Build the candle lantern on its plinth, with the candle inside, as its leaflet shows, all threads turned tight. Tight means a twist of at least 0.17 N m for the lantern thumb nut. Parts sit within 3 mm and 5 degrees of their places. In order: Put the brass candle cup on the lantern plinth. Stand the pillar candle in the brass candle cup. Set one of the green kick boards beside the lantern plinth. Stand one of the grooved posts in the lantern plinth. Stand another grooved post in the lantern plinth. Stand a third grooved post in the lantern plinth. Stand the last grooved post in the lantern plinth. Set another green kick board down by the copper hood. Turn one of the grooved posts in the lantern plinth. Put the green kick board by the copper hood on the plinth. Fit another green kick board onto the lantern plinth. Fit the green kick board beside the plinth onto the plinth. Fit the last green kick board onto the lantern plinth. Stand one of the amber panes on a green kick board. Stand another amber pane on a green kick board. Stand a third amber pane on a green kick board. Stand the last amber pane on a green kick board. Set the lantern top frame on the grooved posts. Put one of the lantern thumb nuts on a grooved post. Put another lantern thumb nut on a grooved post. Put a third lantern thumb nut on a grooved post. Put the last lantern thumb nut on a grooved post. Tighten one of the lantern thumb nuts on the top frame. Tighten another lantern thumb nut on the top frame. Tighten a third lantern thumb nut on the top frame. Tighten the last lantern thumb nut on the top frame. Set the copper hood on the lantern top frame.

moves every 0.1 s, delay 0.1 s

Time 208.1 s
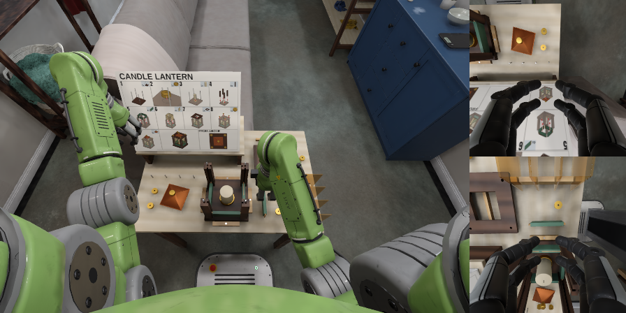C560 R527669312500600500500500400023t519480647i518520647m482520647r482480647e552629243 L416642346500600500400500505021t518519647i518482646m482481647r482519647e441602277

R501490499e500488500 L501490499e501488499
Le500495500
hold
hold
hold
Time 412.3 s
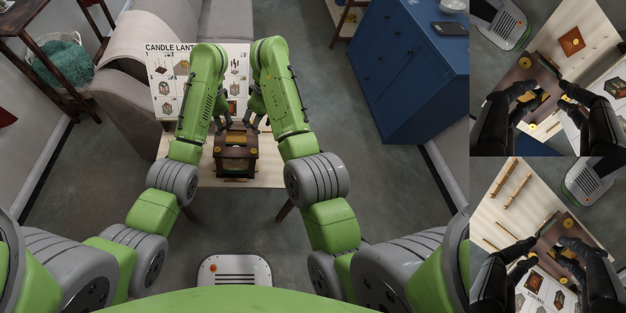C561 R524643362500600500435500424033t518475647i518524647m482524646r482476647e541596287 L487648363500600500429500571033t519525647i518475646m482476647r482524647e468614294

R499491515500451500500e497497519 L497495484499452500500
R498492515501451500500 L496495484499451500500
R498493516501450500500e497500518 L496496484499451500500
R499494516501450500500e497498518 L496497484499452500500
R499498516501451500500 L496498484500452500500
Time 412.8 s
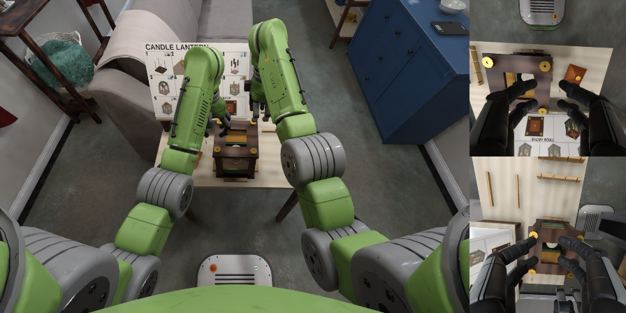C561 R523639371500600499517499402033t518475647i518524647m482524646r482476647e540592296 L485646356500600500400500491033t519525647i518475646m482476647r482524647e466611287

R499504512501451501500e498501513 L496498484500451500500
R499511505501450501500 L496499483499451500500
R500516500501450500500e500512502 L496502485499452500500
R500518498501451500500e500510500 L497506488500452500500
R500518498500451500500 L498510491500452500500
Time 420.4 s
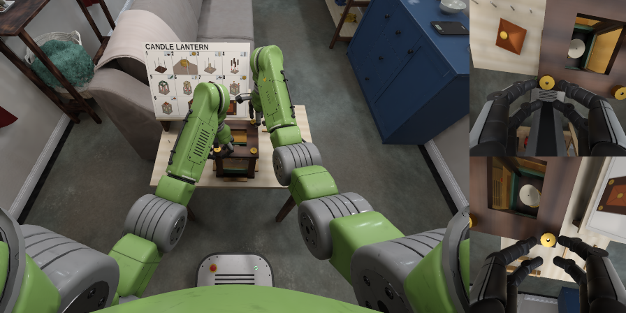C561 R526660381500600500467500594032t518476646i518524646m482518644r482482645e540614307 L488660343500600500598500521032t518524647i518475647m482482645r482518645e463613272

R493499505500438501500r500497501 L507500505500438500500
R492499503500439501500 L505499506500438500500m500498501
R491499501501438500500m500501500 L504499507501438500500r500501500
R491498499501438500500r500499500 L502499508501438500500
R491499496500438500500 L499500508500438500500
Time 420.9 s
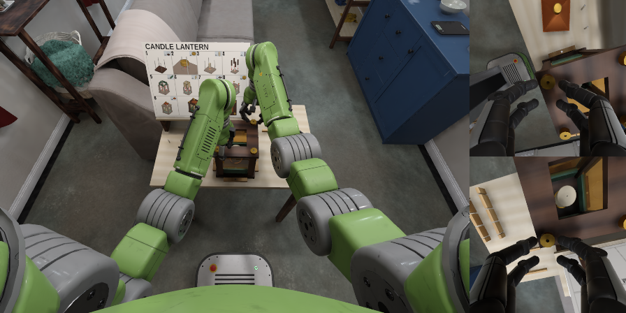C561 R522660384500600500401500513031t518477646i518523647m482523646r482477646e538609309 L492660346500600500525500597031t518524647i518477647m482477647r482523646e466618276

R491499495500438500500 L497499508500438500500e502503513
R493499493500438500500 L496499508500438500500e500502511
R494499492500439500500e499497498 L494499506500439500500e499499507
R496499490500438500500e499500495 L492500504500438500500
R497499490500438500500e500499493 L491499503500438500500
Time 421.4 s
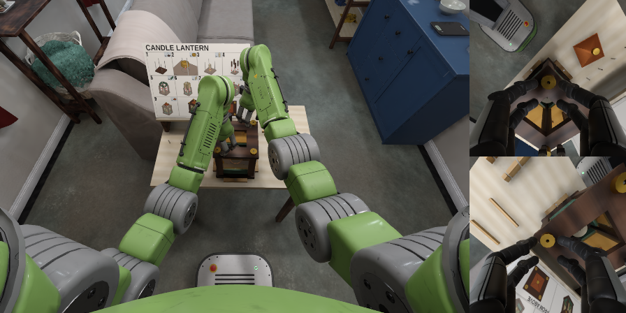C561 R518662382500600500445500417031t518477646i518523647m482523646r482477647e536608307 L490662351500600499424500565031t518524647i518477647m482477647r482523646e466621281

R499499489500438500500e501497493 L490499501501438500500
R501499489500438500500 L490499499500438500500
R504499490500438500500 L491499496500439500500
R506500491500438500500 L492499494500438500500
R507499492500438500500 L493500492500438500500
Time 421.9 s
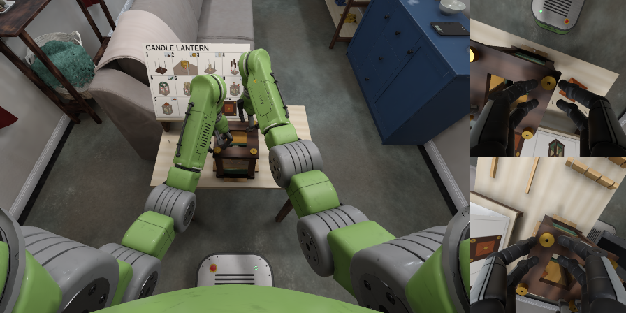C561 R518662377500600500550500413031t518477646i518523647m482523646r482477647e537607302 L486662352500600500408500461031t518524647i518477647m482477647r482523646e465626282

R508499494500439500500 L494499492500439500500
R509499496500438500500 L496499490500439500500
R509500498499438500500 L498500489500438500500
R509501500500438500500 L500501489500438500500
R509502502500440500500 L502502490500440500500
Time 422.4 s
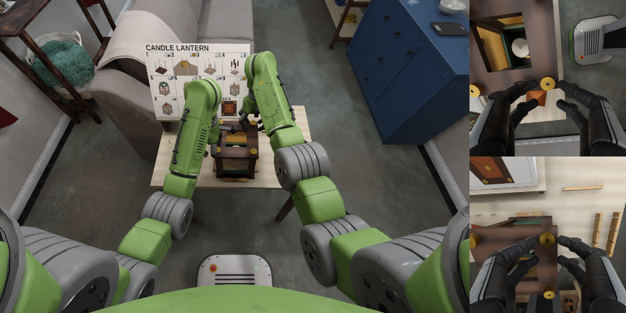C561 R522662375500600500600500506031t518477646i518523647m482523646r482477647e539604300 L483662348500600500494500400031t518524647i518477647m482477647r482523646e463627278

R507503502500450500500 L503503492500450500500
R505502502500464500500 L503503494500463500500
R503501501500480500500 L501502496500480500500
L500500498500493500500
L500499499
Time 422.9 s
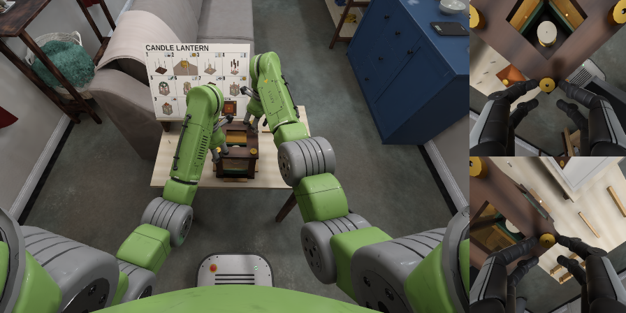C561 R525663376500600500567500574031t518477646i518523647m482523646r482477647e540601300 L484663345500600500565501424031t518524647i518477647m482477647r482523646e463629275

hold
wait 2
Rt500505500i500494499m500495500r500505500 Lt500495500i500506500m500506500r500495500
Rt500511500i500489499m500489500r500511500 Lt500489500i500511500m500511500r500490500
Rt500502500i500496499m500497499r500504499 L500499499500501500500t500497499i500505498m500505498r500496499
R500499499501501500500t500504498i500492497m500493497r500508497 Lt500496498i500509496m500509496r500492497
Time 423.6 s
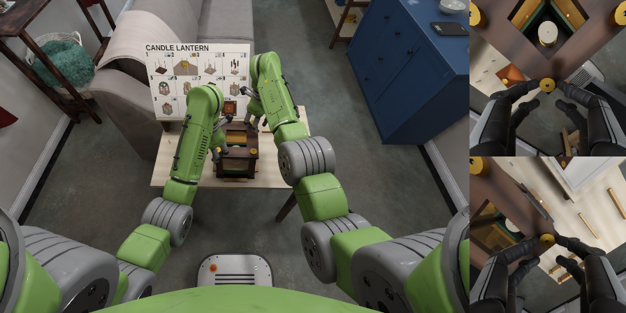C561 R525663377500600500567500575022t518481647i518519646m482519647r482481647e540601301 L484663345500600500566501425023t518519647i518480647m482481647r482519646e463629275

Rt500508496i500486494m500489495r500511495 L500499499500501500500t500492496i500515493m500512494r500489495
R500499498500503500500t500511496i500484494m500487495r500512495 L500499499500503500500t500490496i500516494m500512495r500488495
R499498497500511500500t500512496i500484494r500510496 L500499499500511500500t500490497i500517495m500509497r500490497
R498498496500521500500m500494498r500506498 L499499501500520500500t500489497
R496498496500533500500m500496499 L498498503500533500500t500490497i500517494
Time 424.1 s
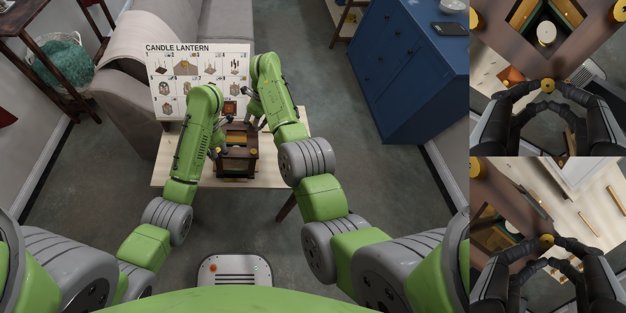C561 R525663376500600500572500570019t518482646i518517646m482507642r482493642e540601300 L484663345500600500560500420019t518517646i518482646m482494642r482507642e463628275

R494499496500543500500i500484494r500504499 L498498505500544500500
R493499496500551500500 L499499507500552500500
R492499498501556500500 L500499508500556499500
R492499500501558500500 L502499508500558499500
R492499501500559500500 L504499507501559500500
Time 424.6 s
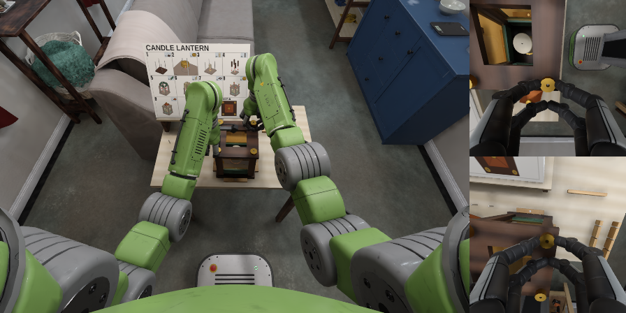C561 R522663375500600500600500499019t518482646i518517646m482506642r482494642e539605300 L483663348500600500486500401019t519517646i518482646m482494642r482507642e463625278

R493499503500559500500 L506499506501559500500
R494499505500559500500 L508499505500559500500
R495499506500559500500 L509499504500559500500
R497499507500559500500 L510499502500558500500
R499499507500559500500 L510499500500558500500
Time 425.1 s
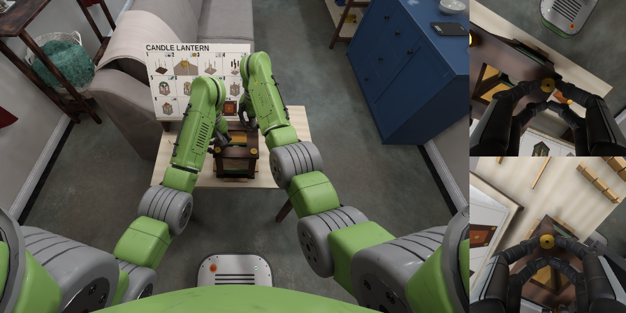C561 R518663377500600500549500413019t518482646i518517646m482506642r482494642e537608303 L486663352500600499407500463019t519518646i518483646m482494642r482507642e465620280

R501499508501559500500 L510499498500558500500
R503499507501559500500 L510499496501559500500
R505499507500559500500 L509499494501559499500
R506499506500559500500 L508499493500558500500
R508499504500559500500 L507499492500558500500
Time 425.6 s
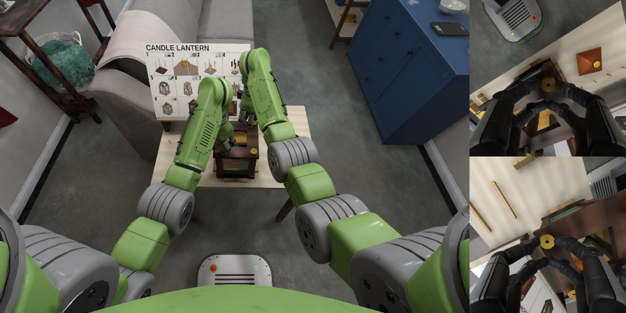C561 R518663382500600500448500415019t518482646i518517646m482506642r482494642e536609307 L490663351500600500422500563019t519518646i518483646m482494642r482507642e466615279

R509499503500559500500 L505500490500559500500
R510499501500558500500 L503499490500559500500
R510499499500559500500 L501499490500559500500
R510499497500559500500 L499499490500558500500
R509499495500558500500 L497499490500558500500e497497493
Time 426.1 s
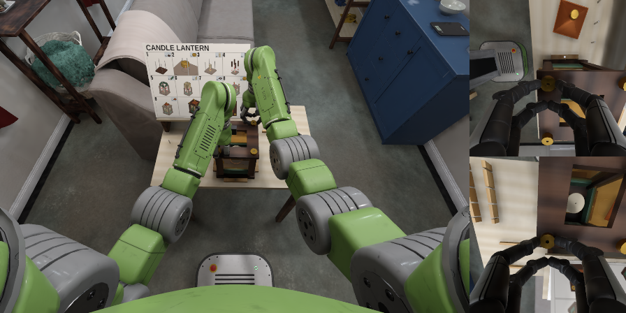C561 R522663384500600500400500504019t518482646i518517646m482506642r482494642e538611308 L492663347500600500516500599019t519517646i518482646m482494642r482507642e466611275

R509499493500558500500e504506498 L496500491500559500500e497504494
R507499492500559500500 L494499492500559500500e497504496
R506499491500559500500e501503499 L493499494500559500500e497503497
R504499490500558500500e502506495 L492500495500558500500e497504498
R502499490500558500500e501508495 L492499497500558500500
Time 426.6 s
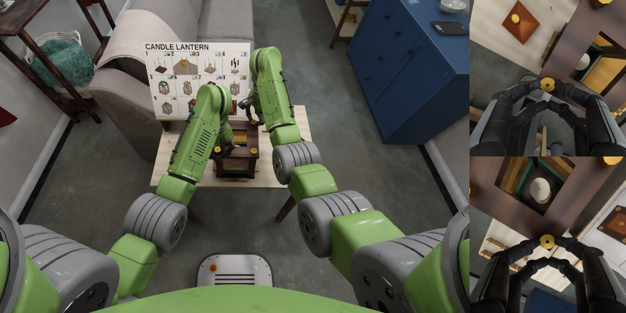C561 R526662381500600500454500589019t518483646i518518646m482506642r482494642e540614306 L489662343500600500594500535019t519517646i518482647m482494642r482507642e464611271

R500499489500558500500e500505498 L492500499500559500500e498502501
R499499490500557500500 L492499501500557500500e498500503
R498499492500548500500 L494499502500548500500
R498499493500536500500t501511496i499483494 L495500502500536500500
R499499496500520500500 L498499501500520500500
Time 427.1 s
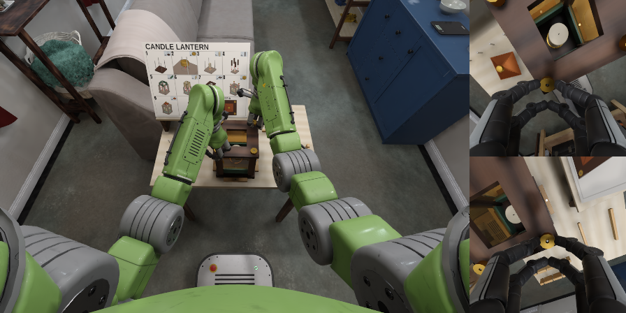C561 R526662377500600500549500587019t518482646i518517646m482506642r482494642e540618303 L485662344500600500581500441019t519516646i518481647m482494642r482507642e462610270

L499499499500508500500
hold
hold
R501499499500498500500t500508497i499487496m500497499r500503499 L501499498500498500500t500493497i501513496m500503499r500497499
R501499499500495500500t500503499i500496499m500499500r500501500 L501499498500494500500t500498499i500505499m500501500r500499500e501504502
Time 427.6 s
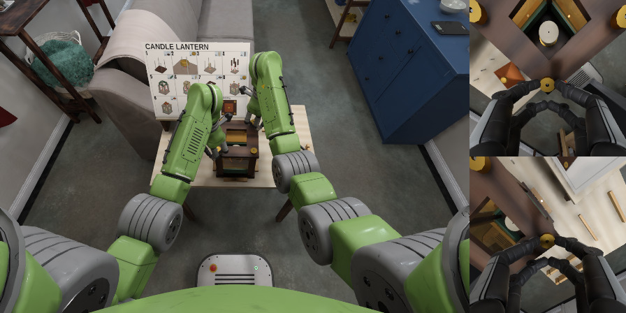C561 R525662377500600500564500577019t518482646i518517646m482506642r482494642e540619303 L484662344500600500568500427019t519517646i518481647m482494642r482507642e462609271

R501498501500486500500t500499500i500501500m500501500r500499500 L502498497500485500500t500501500i500499500m500499500r500501500
R502496502500474500500t500499500i500501500m500501500r500499500 L504497496500474500500t500501500i500499500m500499500r500501500e502508502
R503495504500459500500t500498500i500502500m500502500r500498500 L506496496500459500500t500502500i500498500m500498500r500502500
R502495506500446501500t500498500i500502500m500503500r500497500 L508496496500447500500t500502500i500498500m500497500r500503500
R500497508500440501500t500496500i500504500m500508501r500492501 L509497497500440500500t500505500i500496499m500492501r500508501
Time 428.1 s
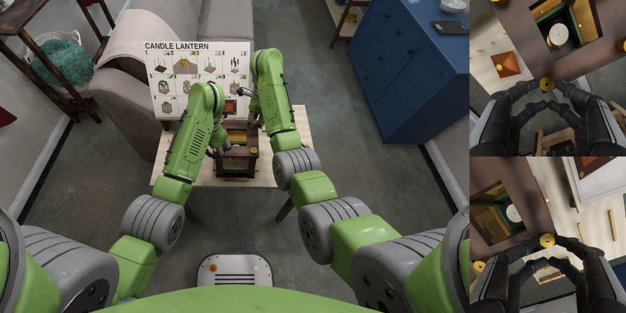C561 R526661378500600500532500595024t519480647i518520647m482508643r482492643e540616304 L486661344500600500590500457024t519519646i518479647m482492643r482508643e462612271

R499498508500438500500t500497500m500511503r500489503 L510498499500438501500t500504500m500489502r500511502
R497500507500438500500m500511503r500489503 L509499501500438500500i500499500m500489503r500511503
R494499506501438500500m500508502r500492502 L509500503500438500500m500492502r500508502
R493499505501438500500m500505501r500495501 L507500505500438500500i500501500m500495502r500505502
R492499503500438500500m500503501r500497501 L506499507500438500500m500497501
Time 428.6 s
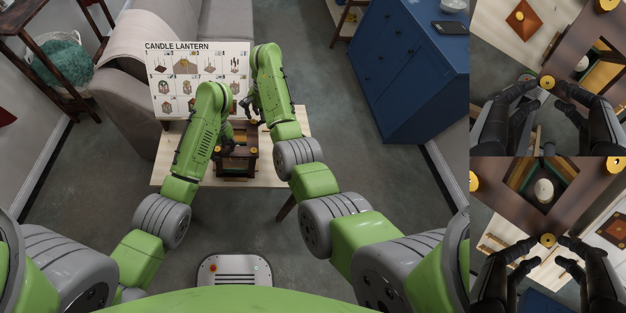C561 R525660383500600500430500571031t519477647i518524647m482520646r482480646e539611308 L490660344500600500579500561031t519523646i518476647m482480645r482520646e465617274

R491498501500438500500 L504499508500438500500m500498501
R491498499500438500500 L502499508500438500500r500501500e503502512
R491500496500439500500r500499500e496496500 L499499508500439500500e502499510
R491499495500439500500 L497499508501439500500e500499509
R493501492500438500500e497499500 L495500507501438500500e500502508
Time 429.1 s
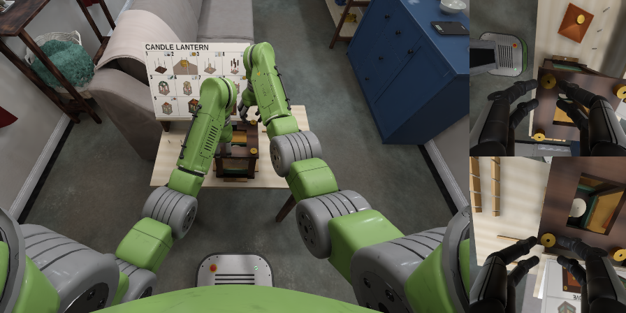C561 R520661384500600500405500469031t519477647i518524647m482523646r482477647e537607308 L492661348500600499481501598030t519523646i518477647m482477646r482523647e467620279

R494497493501438500500e499498499 L494498506500438500500e499500507
R496500490500438500500e499502498 L492500504500438500500e498500506
R497498490500438500500 L491499503500438500500
R499500489500438500500 L490499501500438500500
R501499489500438500500 L490499499500438500500
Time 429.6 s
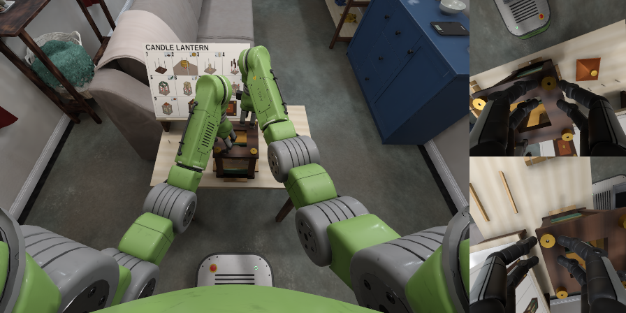C561 R517661380500600500486500401031t519477647i518524647m482523646r482476646e536608305 L489662352500600499404500527030t519523646i518477647m482477647r482523647e466622282

R504499490500438500500 L491500496500438500500
R506499491500438500500 L492499495500438500500
R507499492500438500500 L493499493500438500500
R508499494500438500500 L494499491500438500500
R509499496499438500500 L496500490500439501500
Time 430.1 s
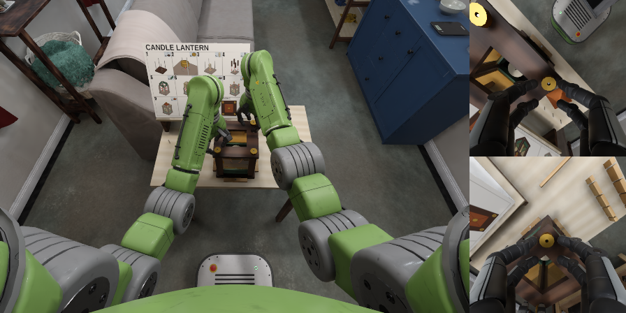C561 R519661376500600500582500443031t519477647i518524647m482523646r482476646e538607300 L484661351501600500434500425030t519523646i518477647m482477647r482523647e464627281

R509500498500438500500 L498500489500439500500
R509501500500439500500 L500501489500439500500
R509502501500441500500 L502502490500440500500
R507502502500450500500 L503503492500450500500
R505503502500463500500 L503502494500463500500
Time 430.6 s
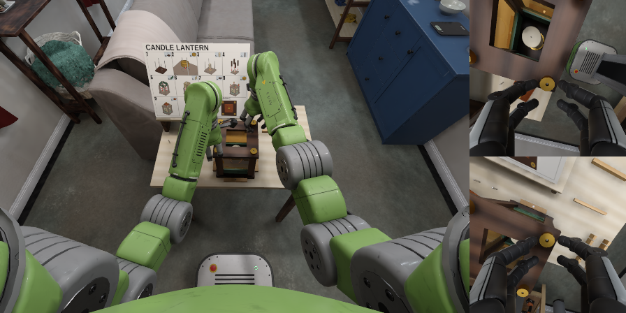C561 R524662376500600500588500548031t519477647i518524647m482523646r482476646e540603300 L483662346500600500537500407030t519523646i518477647m482477647r482523647e463628277

R503502501500479500500 L501501496500479500500
hold
hold
hold
hold
Rt500503500i500497500m500497500r500502500 Lt500498500i500503500m500503500r500497500
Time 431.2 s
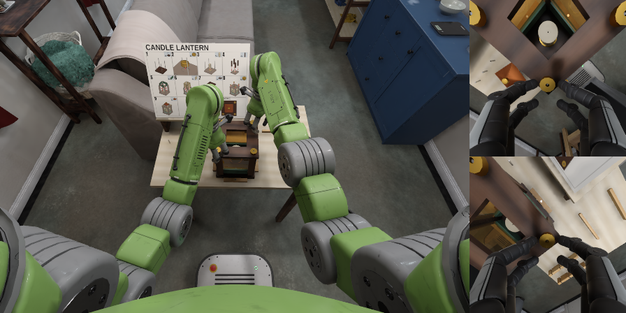C561 R525663376500600500566500575031t519477647i518524647m482523646r482476646e540602300 L484663345500600500566500425030t519523646i518477647m482477647r482523647e463629275

R500499499t500508500i500491500m500492500r500508500 L500500499500501500500t500492500i500508500m500508500r500492500
R500499499500501500500t500504500i500497500m500497500r500503500 Lt500494500i500506500m500505500r500494500
Rt500504499i500492498m500493498r500507498 L500499499500501500500t500497499i500506498m500506498r500494498
R500499499500501500500t500507497i500488495m500490496r500511496 L500499499500501500500t500495497i500511495m500509496r500491496
R500499499500503500500t500511495i500484493m500485494r500515494 L500499499500503500500t500491496i500516493m500514494r500487494
R499499498500511500500i500485494 L500499500500511500500m500511496
